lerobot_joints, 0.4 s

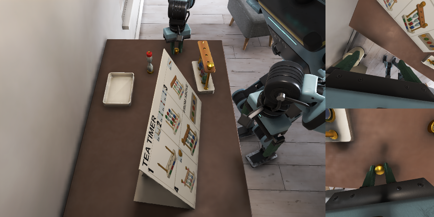R joints 131 52 -100 111 -88 84 -29, 495 -250 30, 0 0 -100, 100 -4 0, 25. L joints 156 59 -102 102 108 -101 43, 495 337 207, 0 0 -100, 0 -100 0, 110. Torso joints 279. Base. Camera 847 589 809, -19 -56 -80, -94 33 -1
{"right_j1.pos": 131.1, "right_j2.pos": 52.0, "right_j3.pos": -100.4, "right_j4.pos": 111.4, "right_j5.pos": -88.3, "right_j6.pos": 83.5, "right_j7.pos": -28.8, "right_grip.pos": 23, "left_j1.pos": 155.9, "left_j2.pos": 59.1, "left_j3.pos": -102.4, "left_j4.pos": 102.4, "left_j5.pos": 108.4, "left_j6.pos": -100.6, "left_j7.pos": 43.4, "left_grip.pos": 100, "t1.pos": 279.2, "forward.pos": 0.0, "left.pos": 0.0, "turn_left.pos": 0.0}

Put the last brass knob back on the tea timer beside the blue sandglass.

{"right_j1.pos": 137.2, "right_j2.pos": 50.4, "right_j3.pos": -96.6, "right_j4.pos": 113.8, "right_j5.pos": -81.8, "right_j6.pos": 89.8, "right_j7.pos": -63.9, "right_grip.pos": 14, "left_j1.pos": 156.0, "left_j2.pos": 59.1, "left_j3.pos": -102.3, "left_j4.pos": 102.4, "left_j5.pos": 108.5, "left_j6.pos": -100.7, "left_j7.pos": 43.4, "left_grip.pos": 100, "t1.pos": 278.1, "forward.pos": 0.0, "left.pos": 0.1, "turn_left.pos": 0.0}
